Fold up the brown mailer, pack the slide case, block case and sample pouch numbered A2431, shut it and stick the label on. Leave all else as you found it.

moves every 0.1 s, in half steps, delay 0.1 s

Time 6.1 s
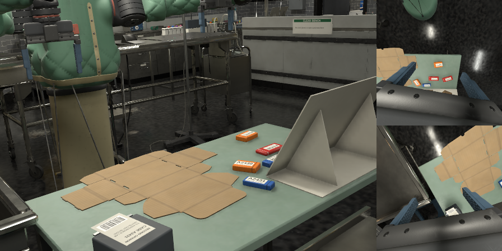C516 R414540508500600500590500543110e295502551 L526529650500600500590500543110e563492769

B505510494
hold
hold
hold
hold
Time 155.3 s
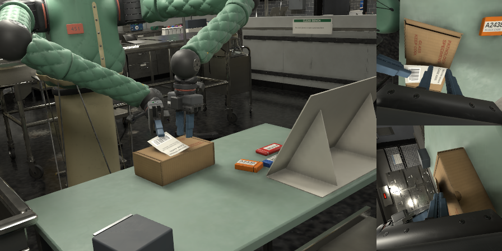C516 R473601560520534408493594533000e369517556 L491599552492599493568500426030e550498659

R500510503 L480522483
L493532495
L497530500
L496526501
R496498501 L496520501
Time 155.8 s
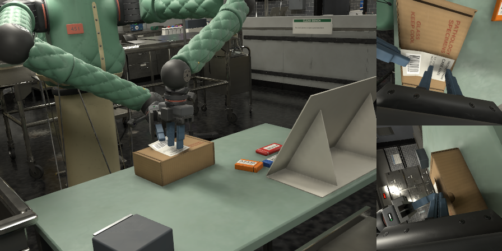C516 R473605561520534408493594533000e370519557 L484606546492599493568500426030e545503653

L496514501
L497514500500502500500
hold
hold
R496496501501500499514
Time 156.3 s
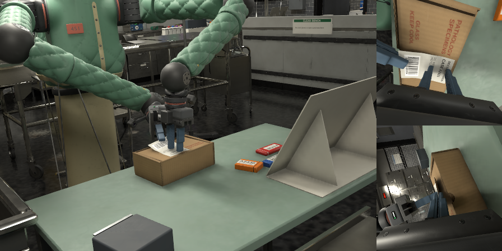C516 R473605561519534408492594533000e370520557 L484607546493600493568500426030e545504652

hold
hold
hold
L496506501
hold
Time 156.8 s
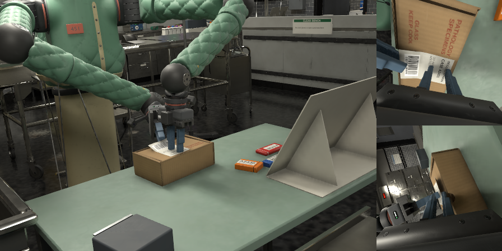C516 R473605561520534408492594533014e369520557 L484608546493600493568500426030e545504652

R491490514
R474476537e499494499
R453464534e482484492
R432460502e451472482
R421460466e423464475
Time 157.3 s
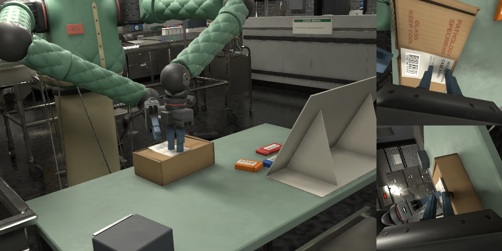C516 R468601566520534408493594533014e367517556 L484608546493600493568499426030e545504652

R423462448e416462476
R429464437e416458479 L496496501e492510491
R440466433e421464485 L496480501e495498494
R444464429e420464486 L487470512
R441466429e420466492 L470474535
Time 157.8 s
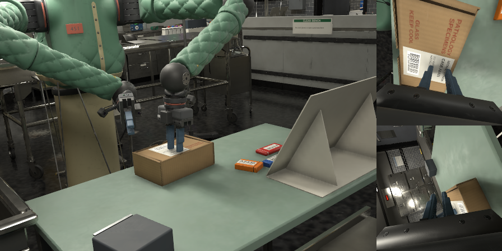C516 R450592554520534408493594534014e345505550 L483607546493600493567499426030e545503652

R445464436e428466495 L456486550
R454472450e441474497 L454500550
R469482466 L464514535
R487494485 L484528515500500500500
R499498496 L497526503
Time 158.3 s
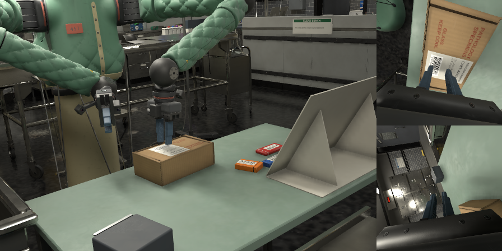C516 R436584537520534408493594533014e327496549 L474605556493599493567499426030e547500655

hold
hold
hold
hold
hold
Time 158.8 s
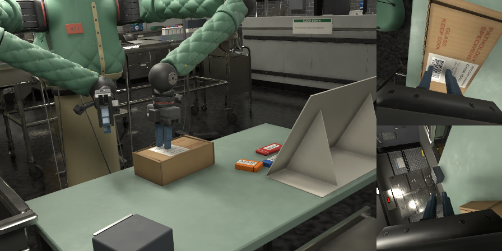C516 R436584537520534408493594533014e326496549 L474608556493599492567499426030e546502654

R499498501500500500540 L501468504500500500540
R499498501500500500540 L504434510
R498496504500500500540 L517420528e520466531
R498496504500500500540 L533426551e528468545
R498496504500500500535 L542434564e536472564
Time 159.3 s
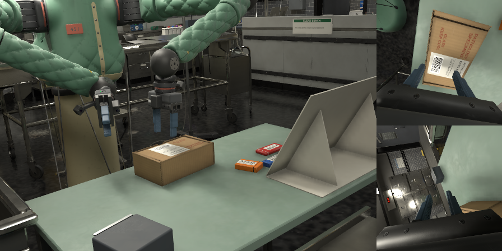C516 R436584536520535408493594534046e326496549 L477596560493599492567499426070e549497659

L546442569e535480565
L549448569e534486567
L549448566e532482571
L546450569e530484575
L543448566e525490569
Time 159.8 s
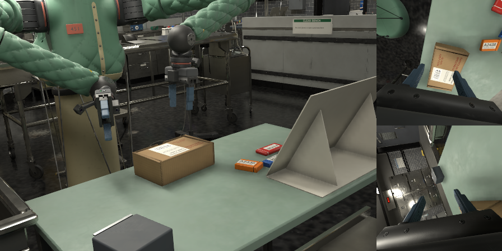C516 R436584537520535408493594534070e326496549 L489583576493599492567499426070e561488680

L537454556e521490562
L528466545
L513482523
L504490507
hold
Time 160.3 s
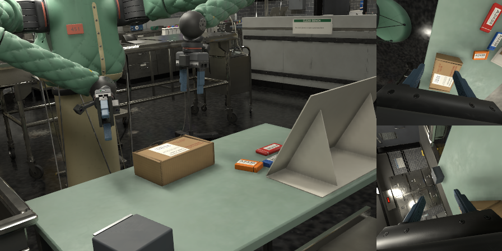C516 R436584537520535408493594534070e326497549 L498573589493599492567499426070e566485697

hold
hold
hold
hold
hold
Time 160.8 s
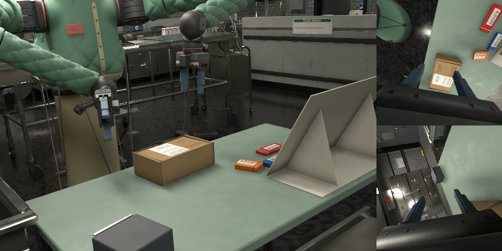C516 R436584537520535408493594534070e326497549 L499573589493599492567499426070e567485698

hold
hold
hold
hold
hold
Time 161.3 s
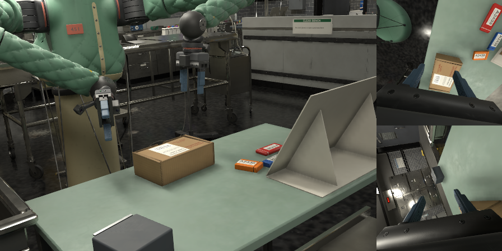C516 R436584537520535408493594534070e326497549 L499573589493599492567499426070e566485698

hold
hold
hold
hold
hold
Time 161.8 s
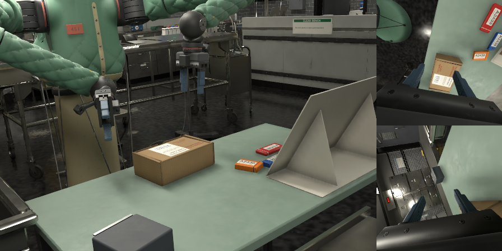C516 R436584537520535408493594534070e326497549 L499573589493599492567499426070e566485698

done
